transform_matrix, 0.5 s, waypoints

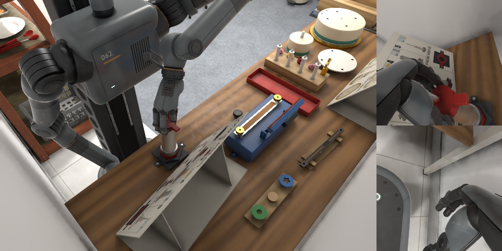R 95 -216 371, -47 5 -88, 69 -61 -40, 66, tips 16 5 124, 27 88 125, 6 88 125, -13 40 67. L 318 -28 984, 3 1 -100, -51 86 -1, 52, tips 17 -11 124, 27 -80 125, 6 -80 125, -14 -43 56. Base. Camera 764 -356 1621, -47 44 -77, 70 71 -2
right matrix: 0.556 0.688 -0.466 0.095 0.792 -0.608 0.047 -0.216 -0.251 -0.395 -0.884 0.371; gripper: 0.066; thumb: 0.016 0.005 0.124; index: 0.027 0.088 0.125; middle: 0.006 0.088 0.125; ring: -0.013 0.040 0.067
left matrix: -0.857 -0.514 0.031 0.318 -0.514 0.858 0.007 -0.028 -0.030 -0.010 -0.999 0.984; gripper: 0.052; thumb: 0.017 -0.011 0.124; index: 0.027 -0.080 0.125; middle: 0.006 -0.080 0.125; ring: -0.014 -0.043 0.056
base: 0.000 0.000 0.000

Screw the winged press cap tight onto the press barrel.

right matrix: 0.556 0.688 -0.466 0.095 0.792 -0.608 0.047 -0.216 -0.250 -0.395 -0.884 0.371; gripper: 0.067; index: 0.028 0.088 0.125
left matrix: -0.555 -0.831 0.028 0.318 -0.831 0.556 0.016 -0.028 -0.029 -0.015 -0.999 1.006; gripper: 0.066; thumb: 0.017 -0.004 0.124; index: 0.028 -0.088 0.125; middle: 0.006 -0.088 0.125; ring: -0.014 -0.042 0.061
